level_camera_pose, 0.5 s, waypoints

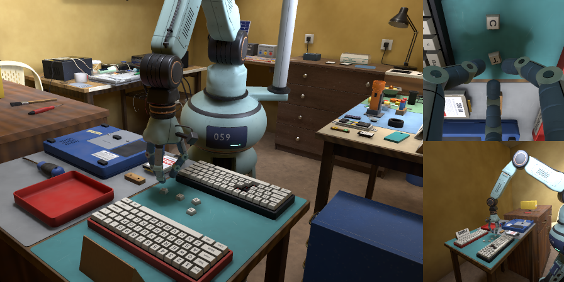R -105 384 779, 0 100 0, -92 0 -39, 23, tips 0 -19 146, 17 10 146, -16 10 147. Base. Camera 1257, 1 35 94, 100 -3 0
R474596445500600500408500461023t500500500i500500500m500500500 B500500500

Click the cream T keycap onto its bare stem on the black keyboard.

R474605445500600500409500459023t500499501
